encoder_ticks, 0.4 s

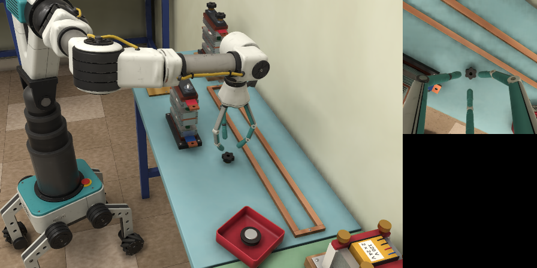R joints 58 110 -60 97 -78 81 -81, 342 -609 72, 0 1 -100, -33 -94 -1, 46, tips 0 -30 199, 25 15 200, -25 15 200. Torso joints 249. Camera -305 -1292 828, 49 62 -61, 80 -60 4
2704,3298,1370,3148,1158,2973,1125,46,0,-30,199,25,15,200,-25,15,200,249

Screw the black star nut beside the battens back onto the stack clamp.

2696,3295,1340,3153,1152,2931,1128,46,0,-30,200,25,15,200,-25,15,200,249
